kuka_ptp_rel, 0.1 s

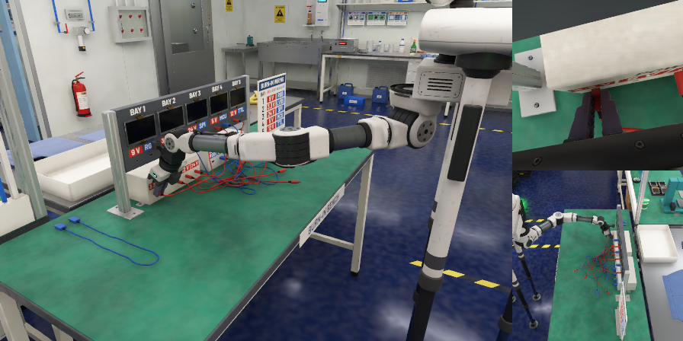R joints -52 88 97 59 -90 -54 -4, 956 252 44, 49 -3 -87, -5 -100 1, 10. Torso joints 612. Base. Camera 165 1074 587, 42 -82 -39, -89 -46 -1

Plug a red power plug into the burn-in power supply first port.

GRIP(26.2)
